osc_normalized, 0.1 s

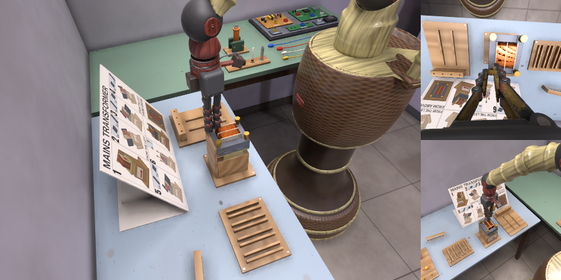R 581 183 181, -1 -1 -100, -19 98 -1, 12. Base. Camera 669 705 680, -11 -67 -73, -97 22 -6

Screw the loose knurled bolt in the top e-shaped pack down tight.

[-0.003, 0.000, 0.000, 0.002, 0.005, -0.340, 1.00, 0.000, 0.000, 0.000]
